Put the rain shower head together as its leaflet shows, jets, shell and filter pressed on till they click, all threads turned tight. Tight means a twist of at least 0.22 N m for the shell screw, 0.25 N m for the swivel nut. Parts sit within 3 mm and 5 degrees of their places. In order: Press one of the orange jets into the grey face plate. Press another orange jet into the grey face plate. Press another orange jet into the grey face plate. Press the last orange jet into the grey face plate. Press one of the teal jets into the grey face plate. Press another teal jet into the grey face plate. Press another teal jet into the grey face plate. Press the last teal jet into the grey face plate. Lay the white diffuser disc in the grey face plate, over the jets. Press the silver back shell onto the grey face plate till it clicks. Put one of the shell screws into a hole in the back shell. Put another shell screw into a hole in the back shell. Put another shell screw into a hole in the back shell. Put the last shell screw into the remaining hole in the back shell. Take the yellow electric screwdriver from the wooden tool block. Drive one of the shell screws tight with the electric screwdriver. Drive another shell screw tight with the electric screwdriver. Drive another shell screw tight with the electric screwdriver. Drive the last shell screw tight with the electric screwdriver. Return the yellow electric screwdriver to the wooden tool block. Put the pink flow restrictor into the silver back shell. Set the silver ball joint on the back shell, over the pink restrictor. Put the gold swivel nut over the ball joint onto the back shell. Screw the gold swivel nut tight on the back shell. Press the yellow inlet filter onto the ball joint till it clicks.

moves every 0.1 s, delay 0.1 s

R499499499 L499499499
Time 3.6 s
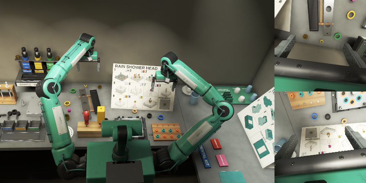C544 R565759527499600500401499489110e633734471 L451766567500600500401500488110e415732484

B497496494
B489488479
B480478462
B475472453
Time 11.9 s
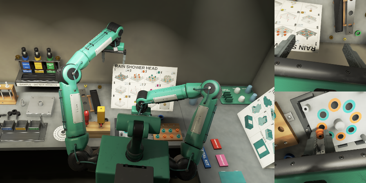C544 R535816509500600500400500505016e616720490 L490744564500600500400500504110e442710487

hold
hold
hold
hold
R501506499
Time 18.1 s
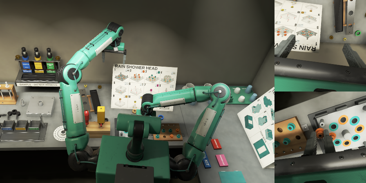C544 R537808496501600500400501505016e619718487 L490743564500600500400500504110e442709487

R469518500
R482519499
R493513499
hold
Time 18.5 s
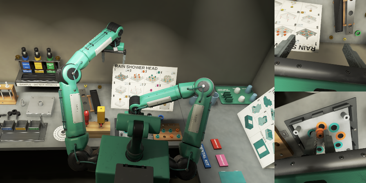C544 R525816497500600500400500505016e608720493 L490744564500600500400500504110e441709487

hold
hold
hold
hold
hold
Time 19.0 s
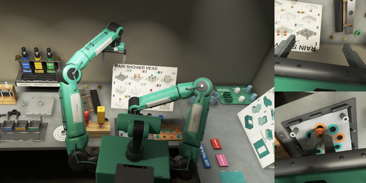C544 R525817497500600500400500505016e608720493 L490744564500600500400500504110e441709487

R501500499
hold
R501499499
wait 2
R500506499
R500512499
R500513499
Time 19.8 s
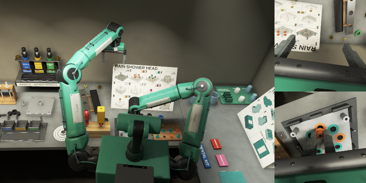C544 R525818497500600500400500505016e607722494 L490743564500600500400500504110e441709487

R500510499
R501509499
R501509499
R501510499
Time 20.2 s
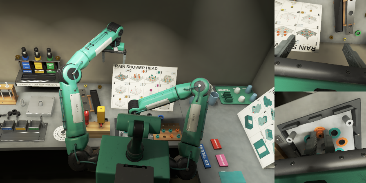C544 R525823497500600500400500505016e606723496 L490743564500600500400500504110e441709487

R500513499e494504504
hold
hold
R501513499
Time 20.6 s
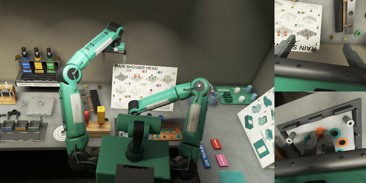C544 R525823497500600501400500505016e606722495 L490743564500600500400500504110e442709487

hold
R501512499
R501506499
R501501499
R500500499
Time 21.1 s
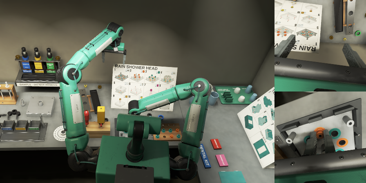C544 R525823497500600500400500505016e606723495 L490744564500600500400500504110e442710487

R500499499500499500510
R500499498500500500507
R501499498500500500500
hold
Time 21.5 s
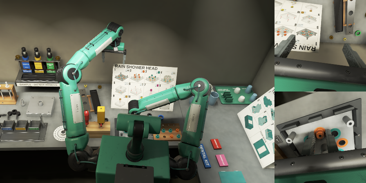C544 R525823497500600500400500505023e606723495 L490743564500600500400500504110e442709487

R501496499
R504482499
R511467500
R527465500e536489481
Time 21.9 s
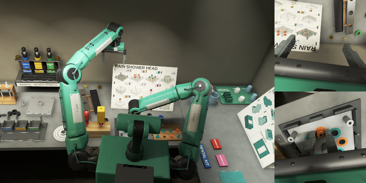C544 R526818497500600500400500505023e611721492 L490744564500600500400500504110e441709487

R542472499500500500506
R550481499
R555488500e557508475
R556495501500500499500e555512473
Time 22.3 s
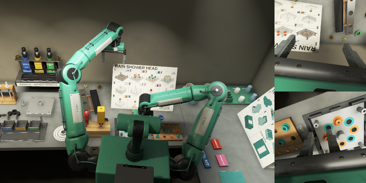C544 R544807496499600500400499504029e633720481 L490743564500600500400500504110e441709487

R556498500e555517472
R555502500e553522472
R555505500e551526470
R554511500e548530470
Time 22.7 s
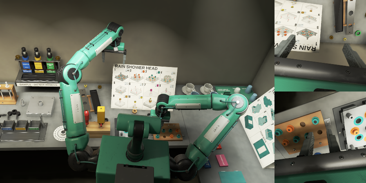C544 R568807496499600500400499505029e657729467 L490743564500600500400500504110e442710487

R549518500e541532473
R536524500e529528482
R521525500e515520493
R508516500
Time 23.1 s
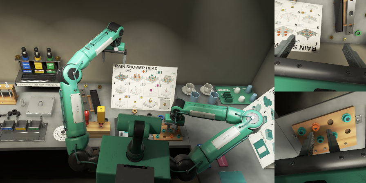C544 R586815495499600500400499505029e669741458 L491743564500600500400500504110e442710487

hold
R499500499
hold
hold
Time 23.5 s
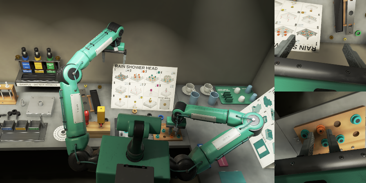C544 R588818495500600500400500505029e670742458 L490743564500600500400500504110e442710487

hold
hold
R498499499
hold
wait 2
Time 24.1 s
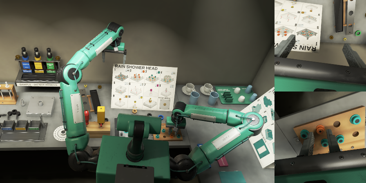C544 R587818495500600500400500505029e669741458 L490743564500600500400500504110e442710487

R500510499
R499519499e502513510
R499515500e502515510
Re503510505
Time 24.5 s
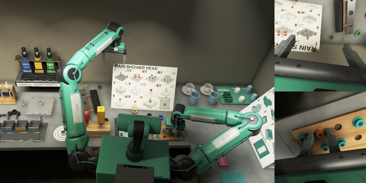C544 R587824495500600500400500505029e670745461 L490743564500600500400500504110e442709487

R500500499
hold
hold
R499499500500500500471
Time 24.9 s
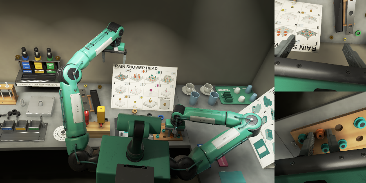C544 R587824495500600500400500505029e670746461 L490743564500600500400500504110e442709487

hold
hold
hold
R500497498
R500483498
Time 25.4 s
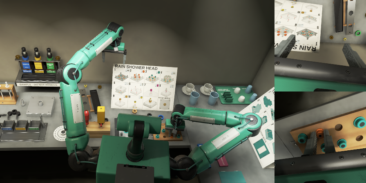C544 R587824495500600500400500505016e670746461 L490743564500600500400500504110e442709487

R497469500
R483467505
R467474509e471473523
R456485513e460472534
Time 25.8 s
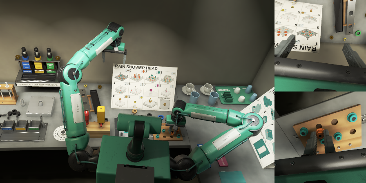C544 R583813497500600500400500505016e665739464 L491743564500600500400500504110e442710487

R451493515e455477538
R450498515e454483537
R450499514e453487534
R451500514e453491532
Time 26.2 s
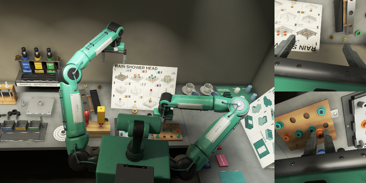C544 R563810504501600500400501505016e645730480 L490744564500600500400500504110e442710487

R451501515e454493529
R451503515e453497527
R451504515e453501525
R452505515e454503523
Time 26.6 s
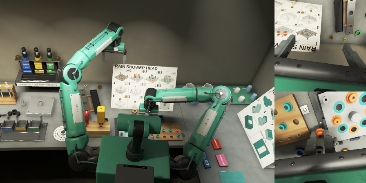C544 R542811512501600500400501505016e625728492 L490744564500600500400500504110e442710487

R455507514e455505520
R464511510
R476513506
R489508503
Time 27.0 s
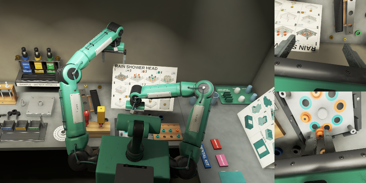C544 R525815518501600500400501505016e609730500 L490744564500600500400500504110e441709487

R497503501
hold
R501499499
hold
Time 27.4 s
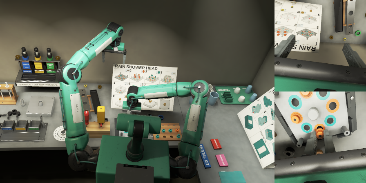C544 R523816519500600500400500505016e608731501 L490744564500600500400500504110e441709487

hold
R502499499
hold
hold
hold
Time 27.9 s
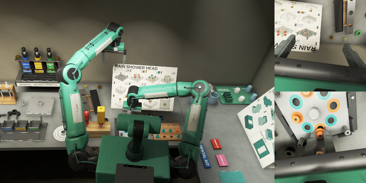C544 R523816519500600500400500505016e609731500 L490744564500600500400500504110e441709487

R500506499
R500513500
R501514500
R501510500
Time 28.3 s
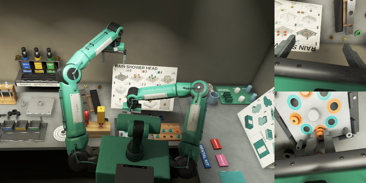C544 R523821519501600500400501505016e608733502 L490744564500600500400500504110e441709487

R500509499
R500510499
R500510499e498503502
R501512499
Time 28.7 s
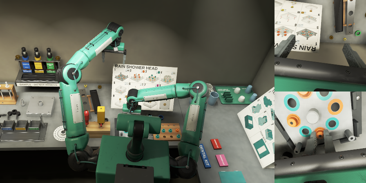C544 R523823519500600500400500505016e608734502 L490743564500600500400500504110e441709487

R501513499
hold
hold
hold
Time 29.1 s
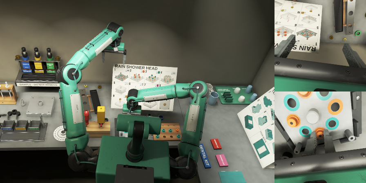C544 R523823519500600501400500505016e608734502 L490743564500600500400500504110e442710487

R501506499
R501501499
R501499499
R500499499500500500510
R500498499500500500507
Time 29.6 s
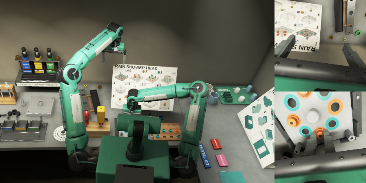C544 R523823520500600500400500505016e608734502 L490744564500600500400500504110e442710487

hold
hold
R502497499
R506482498
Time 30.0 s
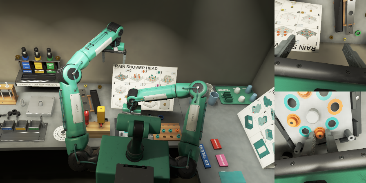C544 R523822520500600500400500505023e608734502 L490743564500600500400500504110e442710487

R512468497
R527466495e530486484
R542472494501500500506e543488479
R552481493e550496478
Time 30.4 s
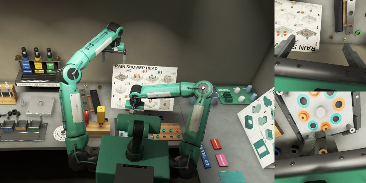C544 R531811518500600500400500505023e620728495 L490743564500600500400500504110e441709487

R555488493e552502477
R555493493e552506475
R555496492e551510473
R556499492e550514472
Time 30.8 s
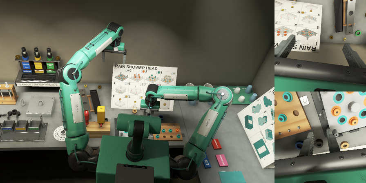C544 R554806514500600501400500505029e643730482 L490744564500600500400500504110e442710487

R556501493e548516470
R555503493e545519468
R555506493e543523466
R553511493e540527466
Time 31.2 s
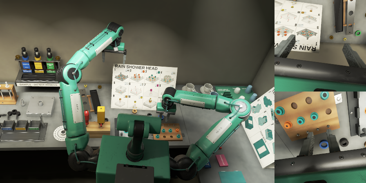C544 R578807510500600501400500504029e663738467 L490744564500600500400500504110e441709487

R549517493e535529468
R536522495e524525479
R521523497e513518490
R508515498
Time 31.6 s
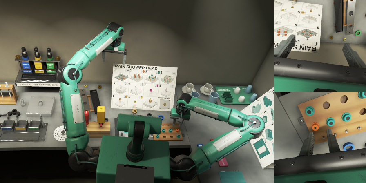C544 R596815507500600501400499504029e674749456 L491743564500600500400500504110e442709487

R501505499
hold
hold
hold
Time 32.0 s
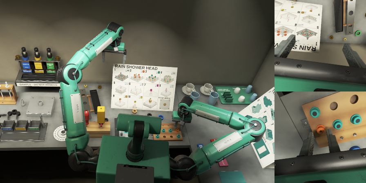C544 R598818507500600500400500505029e674750456 L490743564500600500400500504110e442710487

hold
R498499499
hold
R498499499
hold
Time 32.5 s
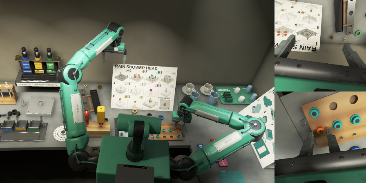C544 R597818507500600500400500505029e674750456 L490743564500600500400500504110e442710487

hold
hold
R500509499
R500518499
R499516499
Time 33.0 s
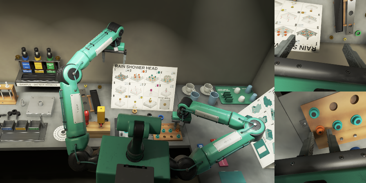C544 R597822507500600500400500505029e674751457 L490743564500600500400500504110e442710487

R499506500
hold
hold
R499499499500500500471
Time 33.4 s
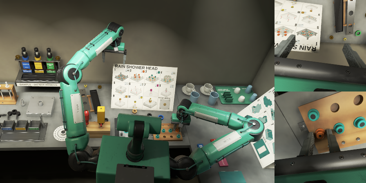C544 R597824507500600500400500505029e674752458 L490743564500600500400500504110e442710487

hold
hold
hold
R500496499
R500481499
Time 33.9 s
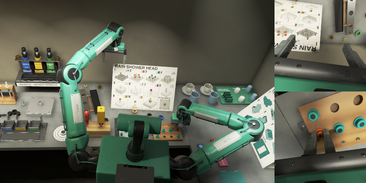C544 R597824507500600500400500505016e674752457 L490743564500600500400500504110e442710487

R496466499e497485496
R480464498
R462471497
R450482497e465471533
